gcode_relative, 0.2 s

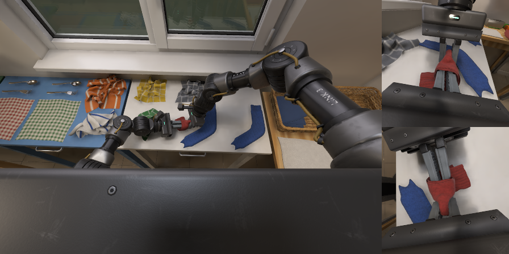R 472 9 817, -8 33 -94, 97 23 0, 14. L 469 37 830, 22 -92 -34, -98 -19 -11, 6. Base. Head 0 64. Camera 112 0 1539, 44 0 -90, 0 -100 0

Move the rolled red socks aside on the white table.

T1 G91 G1 X0.0 Y0.0 Z0.0 A0.0 B0.0 C0.0 S9.3
T2 G91 G1 X0.2 Y0.4 Z0.9 A0.0 B0.0 C0.0 S8.7
